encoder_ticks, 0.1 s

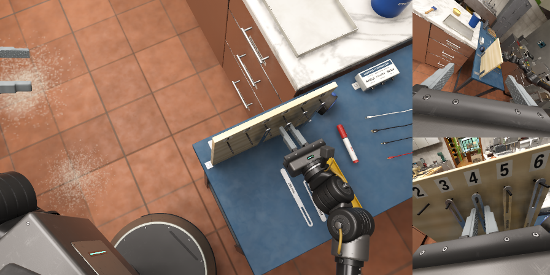R joints 50 25 -54 82 -36 7 -132, 639 -4 222, 33 91 -26, 94 -34 0, 15. L joints 121 133 -73 136 -64 40 -68, 264 477 444, 77 -51 -39, -36 -84 41, 110. Torso joints 875. Base. Camera 295 -36 1122, 19 19 -96, 70 -71 0
2615,2333,1436,2983,1640,2126,547,15,3422,3557,1217,3591,1324,2499,1276,110,875,0,0,2048

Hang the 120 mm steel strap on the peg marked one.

2607,2358,1443,3006,1637,2133,554,0,3422,3557,1217,3591,1324,2499,1276,110,875,0,0,2048
